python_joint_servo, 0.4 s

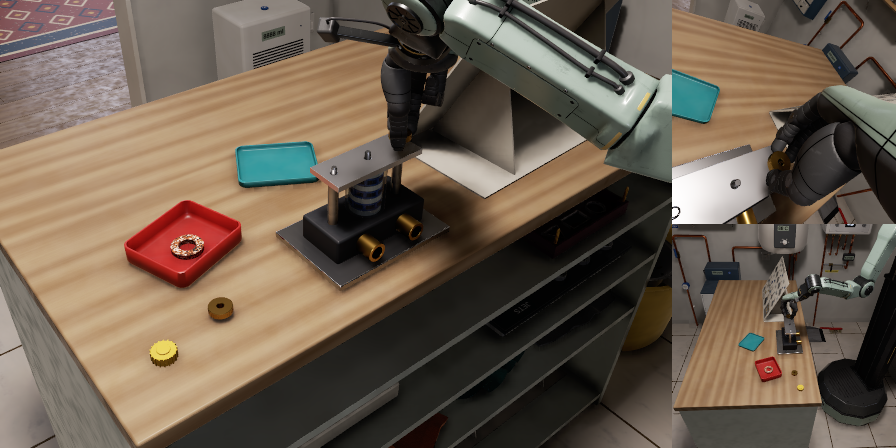R joints -10 13 98 -36 -98 66, 602 -25 150, 1 1 -100, 41 -91 0, 20, tips 20 36 148, 31 75 150, 9 74 149, -14 52 68. Torso joints 834. Camera 208 685 628, 45 -64 -62, -81 -58 2
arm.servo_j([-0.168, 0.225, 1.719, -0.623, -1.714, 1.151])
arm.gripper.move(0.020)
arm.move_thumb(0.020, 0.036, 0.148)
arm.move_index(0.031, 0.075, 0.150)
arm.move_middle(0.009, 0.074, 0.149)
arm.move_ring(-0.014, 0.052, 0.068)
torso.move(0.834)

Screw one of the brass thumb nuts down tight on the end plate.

arm.servo_j([-0.190, 0.327, 1.570, -0.683, -1.898, 1.466])
arm.move_thumb(0.020, 0.035, 0.147)
arm.move_index(0.031, 0.076, 0.150)
arm.move_middle(0.008, 0.075, 0.149)
arm.move_ring(-0.013, 0.052, 0.068)
